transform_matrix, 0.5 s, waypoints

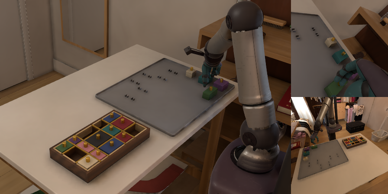R 377 -378 99, 0 1 -100, 30 -95 -1, 27, tips 15 26 125, 24 67 125, 7 68 126, -10 40 66, -21 39 60. Base. Camera -55 990 880, 39 -75 -53, -87 -50 6
matrix: 0.954 0.298 0.001 0.377 0.298 -0.954 0.008 -0.378 0.003 -0.007 -1.000 0.099; gripper: 0.027; thumb: 0.015 0.026 0.125; index: 0.024 0.067 0.125; middle: 0.007 0.068 0.126; ring: -0.010 0.040 0.066; little: -0.021 0.039 0.060
base: 0.000 0.000 0.000

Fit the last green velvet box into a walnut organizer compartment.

matrix: 0.968 0.250 0.007 0.363 0.250 -0.968 0.001 -0.431 0.007 0.000 -1.000 0.074
